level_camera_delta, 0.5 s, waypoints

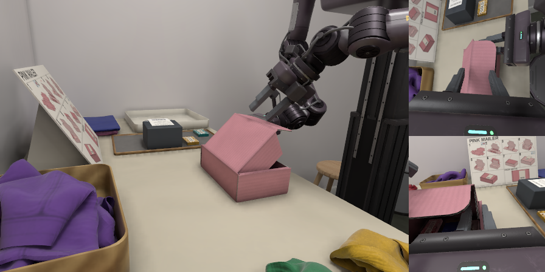R 94 189 731, -91 17 -37, -37 1 93, 20. L 152 114 660, -58 76 30, 81 48 34, 49. Base. Camera 290, 1 27 96, 100 -4 0

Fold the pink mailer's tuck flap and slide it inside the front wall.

R534483534504501490511 L501500500500500500501 B500500500
